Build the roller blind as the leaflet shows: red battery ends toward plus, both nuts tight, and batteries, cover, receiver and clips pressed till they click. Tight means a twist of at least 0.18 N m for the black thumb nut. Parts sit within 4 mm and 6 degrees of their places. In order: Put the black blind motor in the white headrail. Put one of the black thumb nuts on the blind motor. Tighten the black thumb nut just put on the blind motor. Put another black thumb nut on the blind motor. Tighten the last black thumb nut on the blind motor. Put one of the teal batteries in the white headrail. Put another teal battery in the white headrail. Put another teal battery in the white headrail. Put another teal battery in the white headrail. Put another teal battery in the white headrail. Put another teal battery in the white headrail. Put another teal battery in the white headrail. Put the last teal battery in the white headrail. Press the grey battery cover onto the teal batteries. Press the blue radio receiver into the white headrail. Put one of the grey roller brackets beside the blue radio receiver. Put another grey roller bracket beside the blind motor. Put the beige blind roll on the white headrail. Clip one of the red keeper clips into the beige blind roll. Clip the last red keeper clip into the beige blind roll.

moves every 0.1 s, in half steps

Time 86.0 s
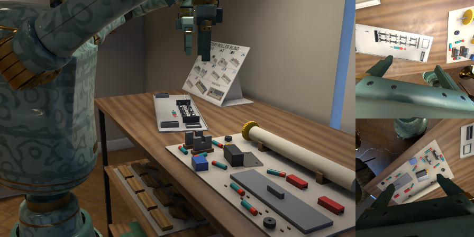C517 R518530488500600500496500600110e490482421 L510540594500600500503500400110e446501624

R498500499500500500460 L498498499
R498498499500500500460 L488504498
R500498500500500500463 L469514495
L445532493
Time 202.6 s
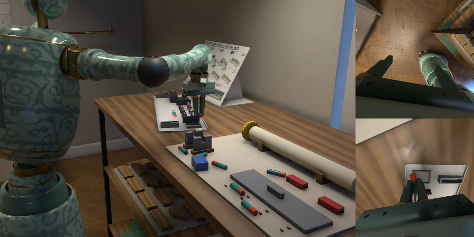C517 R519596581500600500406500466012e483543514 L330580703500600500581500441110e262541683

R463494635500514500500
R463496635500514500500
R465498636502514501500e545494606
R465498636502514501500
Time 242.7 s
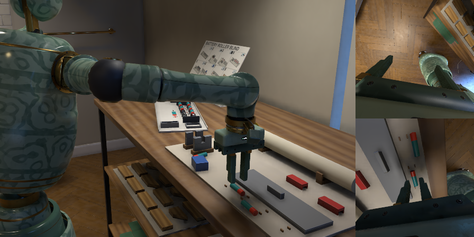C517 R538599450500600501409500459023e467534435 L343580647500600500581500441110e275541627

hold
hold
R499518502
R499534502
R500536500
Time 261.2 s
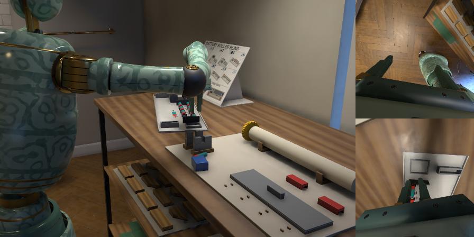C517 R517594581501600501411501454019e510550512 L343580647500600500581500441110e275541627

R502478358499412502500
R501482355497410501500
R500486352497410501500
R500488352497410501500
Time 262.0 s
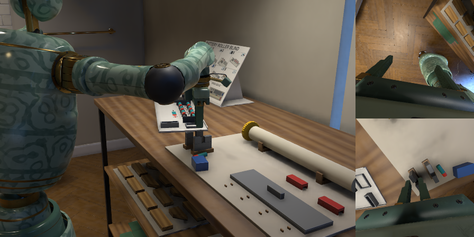C517 R517589522500600501519501402019e494541456 L343580647500600500581500441110e275541627

R501502376497424501500e417482414
R501506398497438501500e430484437
R500508429497456501500e452488463
R500510457500474500500
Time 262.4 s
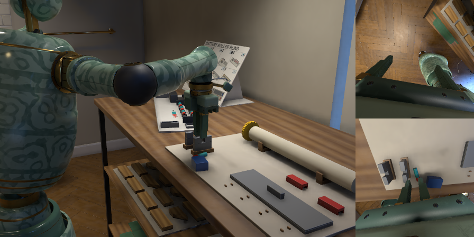C517 R517591503500600501556500417019e479537442 L343580646500600500581500441110e275541627

R499508481500488500500
hold
hold
R501498498
hold
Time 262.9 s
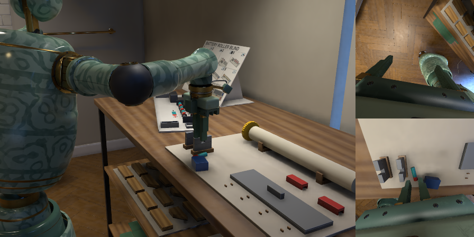C517 R518591502500600501559500419019e477537441 L343580647500600500581500441110e275541627

hold
hold
R500524500
R499546502
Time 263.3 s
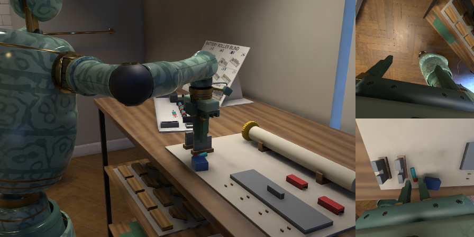C517 R518595502500600500559500419019e477537441 L343580647500600500581500441110e275541627

R499558502
R498556499
R498544499
R500530500
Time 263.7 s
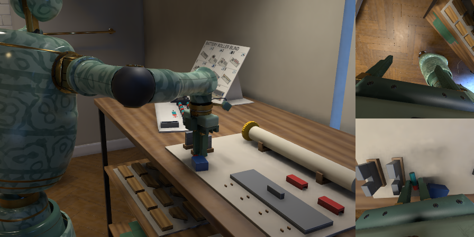C517 R517605502500600501559500419019e478539441 L343580647500600500581500441110e275541627

R500516500
R500506500500500500480
hold
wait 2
R497498501
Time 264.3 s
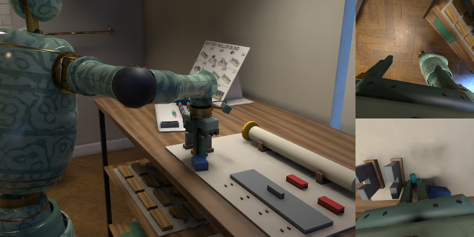C517 R518607502500600500559500419012e478539442 L343580647500600500581500441110e275541627

hold
hold
hold
R501478498
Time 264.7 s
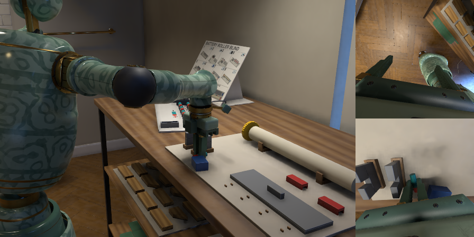C517 R517607502500600500559500419012e478539442 L343580647500600500581500441110e275541627

R500452500e496500498
R499426502e496496498
R497414514500496500500e506492506
R494432558500480500500e540496531
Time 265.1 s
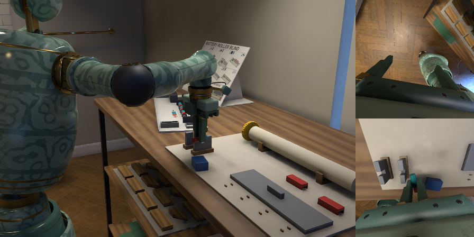C517 R517593503501600501559500419012e478538441 L343580646500600500581500441110e275541627

R489460608499466502500
R487484634499458502500
R484498639500456500500
R484504639501456498500
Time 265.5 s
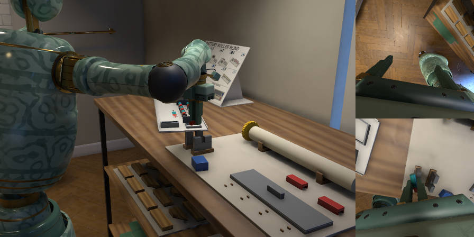C517 R514588532500600500582500442012e495540458 L343580647500600500581500441110e275541627

R484508639503456499500
R484512639502456501500
R485514637502456501500e545522631
R485514637501456498500
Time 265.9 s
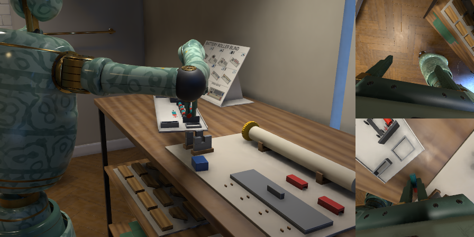C517 R511591560499600500595501470012e508547485 L343580647500600500581500441110e275541627

R487516638502456496500
R486520636503456499500
R488522628503458499500
R488524610503464499500
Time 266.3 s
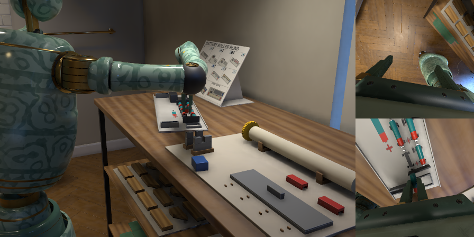C517 R508595588499600499600501501012e511549513 L343580647500600500581500441110e275541627

R491526588503472499500
R497528553503484499500
R500530521
R504520502501498498500
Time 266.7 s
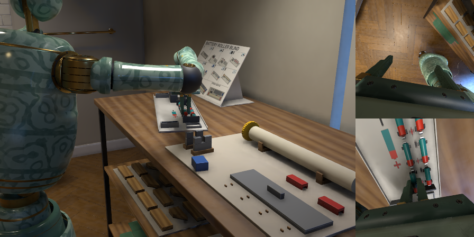C517 R507601598500600500599500511012e508551525 L343580647500600500581500441110e275541627

hold
hold
hold
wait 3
R498506499
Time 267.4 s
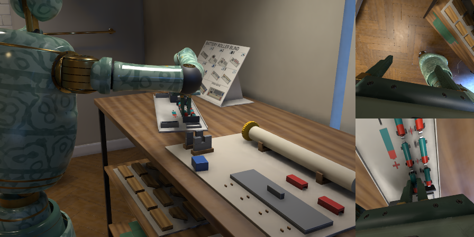C517 R507601597500600500599500511012e508551525 L343580647500600500581500441110e275541627

R498512499
R497514501
R499510502
R500512500
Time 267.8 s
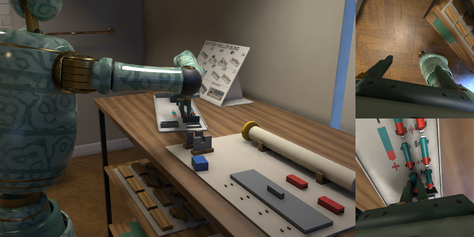C517 R507604598500600500599500511012e508553525 L343580647500600500581500441110e275541627

R499516497
R499518497
R501518498
R501512498
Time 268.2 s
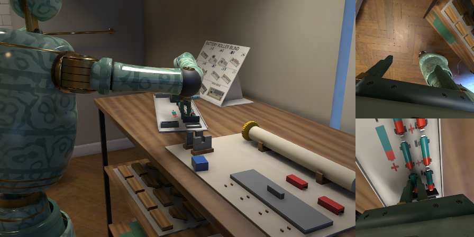C517 R507606598500600500599500511012e508554525 L343580646500600500581500441110e275541627

R501512498500500500500
R501504498
R499496497
R499494497
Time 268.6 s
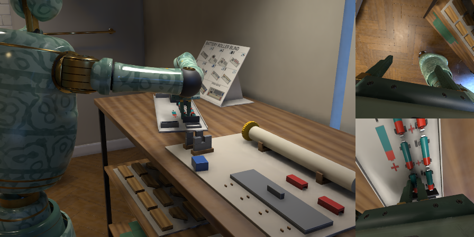C517 R507606598500600500599500511012e508554524 L343580647500600500581500441110e275541627

hold
hold
R501496498
R501498498500500500510
hold
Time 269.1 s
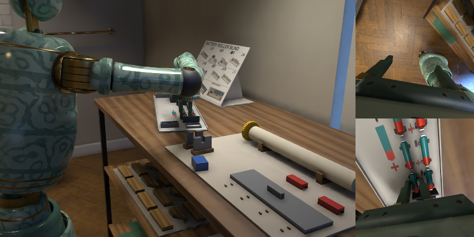C517 R507605598500600501599500511022e508554524 L343580647500600500581500441110e275541627

hold
R498500499
R498496499
R498478499
R501460494500504500500
